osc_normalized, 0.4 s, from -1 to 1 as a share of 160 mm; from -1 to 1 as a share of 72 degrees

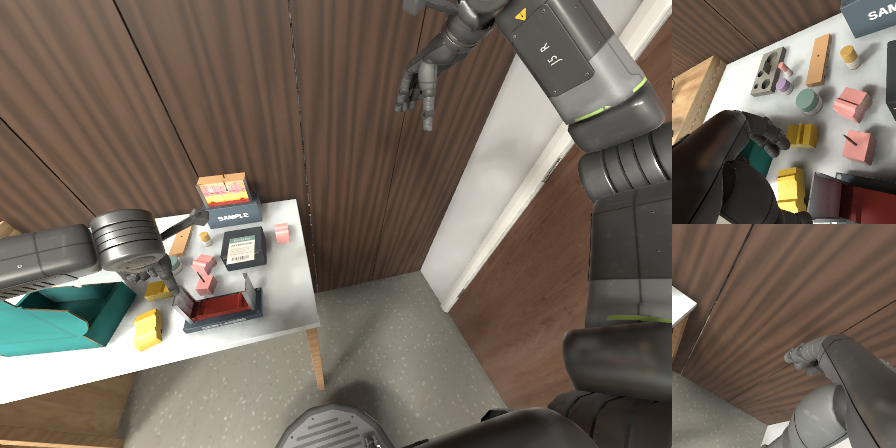R 524 -294 1283, 0 0 -100, 100 0 0, 96, tips 15 -12 123, 21 106 124, 4 106 125, -13 107 122, -28 104 102. L 439 279 1005, -6 7 -100, -78 -63 0, 66, tips 15 -6 125, 23 -87 126, 7 -87 125, -10 -41 65, -21 -39 60. Base. Camera 80 -20 1434, 71 -18 -68, -24 -97 0

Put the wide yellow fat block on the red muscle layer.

[0.000, -0.001, 0.000, 0.000, 0.000, 0.000, -1.00, 0.000, 0.000, 0.000, 0.000, 0.000, 0.000, 0.000, 0.000, 0.000, 0.000, 0.000, 0.000, 0.000, 0.000, 0.000, 0.056, 0.382, -0.094, 0.027, 0.057, 0.482, -0.37, 0.000, 0.000, 0.000, 0.000, 0.000, 0.000, 0.000, 0.000, 0.000, 0.000, 0.000, 0.000, 0.000, 0.000, 0.000, 0.000, 0.000, 0.000]
